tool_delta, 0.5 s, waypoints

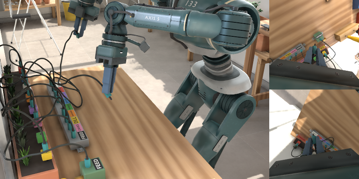R -226 456 1362, -29 96 -1, 91 27 -31, 14. L -75 456 873, -15 94 -30, -32 -34 -89, 14. Base. Camera 688, 0 46 89, 100 0 0

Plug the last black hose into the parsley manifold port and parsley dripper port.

R321505519500453549486 L374589503499460443486 B500500500
